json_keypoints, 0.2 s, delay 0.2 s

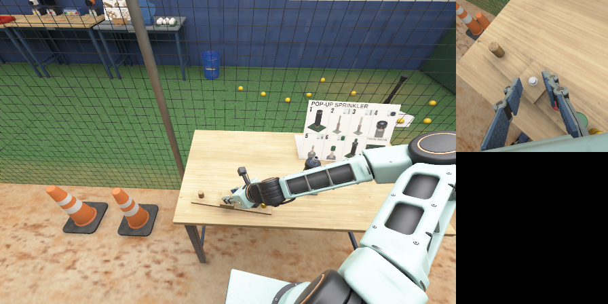R 397 225 71, 32 49 -81, 84 -54 1, 41. Base. Camera -2 152 778, 66 14 -74, 21 -98 0
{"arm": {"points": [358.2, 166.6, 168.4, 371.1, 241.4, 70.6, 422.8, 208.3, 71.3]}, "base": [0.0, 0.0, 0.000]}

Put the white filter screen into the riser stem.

{"arm": {"points": [363.5, 174.9, 156.6, 379.1, 248.0, 58.8, 425.6, 218.0, 59.5]}, "base": [-0.2, -0.2, 0.000]}
